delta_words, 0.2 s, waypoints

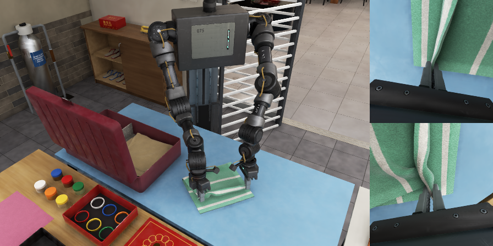R 42 1073 905, 8 98 -16, 49 -17 -85, 8. L 266 1073 971, 2 99 -17, -19 17 97, 3. Base. Camera 1104, -2 58 81, 100 3 0

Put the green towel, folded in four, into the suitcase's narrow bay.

R right 0 tipaway 0 open 34 L away 1 tipaway 0 open 36 B500500500
